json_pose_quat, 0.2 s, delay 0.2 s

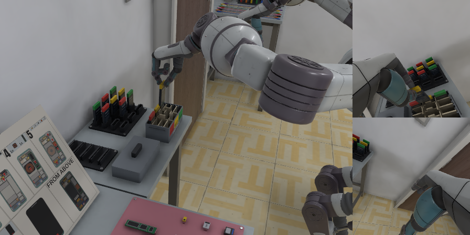R 600 -5 240, 0 0 -100, 100 0 0, 119, tips 21 -14 152, 30 130 154, 6 130 155. L 711 414 197, 16 5 -99, -90 -40 -16, 0, tips 22 -45 152, 24 -70 155, 9 -55 80. Base. Camera 84 1313 738, 45 -72 -53, -83 -55 4
{"right": {"position": [0.600, -0.005, 0.240], "rotation": [0.001, -0.707, -0.707, 0.000], "gripper": 0.119, "thumb": [0.021, -0.014, 0.152], "index": [0.030, 0.130, 0.154], "middle": [0.006, 0.130, 0.155]}, "left": {"position": [0.711, 0.414, 0.197], "rotation": [0.065, -0.836, 0.542, -0.051], "gripper": 0.000, "thumb": [0.022, -0.045, 0.152], "index": [0.024, -0.070, 0.155], "middle": [0.009, -0.055, 0.080]}, "base": [0.000, 0.000, 0.000]}

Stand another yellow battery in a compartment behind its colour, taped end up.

{"right": {"position": [0.601, -0.005, 0.240]}, "left": {"position": [0.708, 0.411, 0.187], "rotation": [0.065, -0.836, 0.543, -0.047], "thumb": [0.022, -0.051, 0.150], "index": [0.025, -0.064, 0.153], "middle": [0.009, -0.055, 0.079]}}
